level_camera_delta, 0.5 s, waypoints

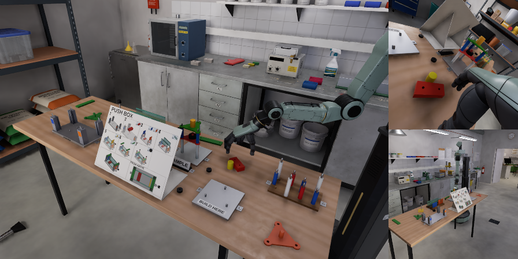R 241 689 1003, 0 100 0, -98 0 19, 100, tips 19 -3 149, 30 115 150, 9 115 150, -13 48 80. Base. Camera 734, 1 49 87, 100 -2 0

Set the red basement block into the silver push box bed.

R493485478501539499499t500500500i500499500m499501500r499500500 B500500500
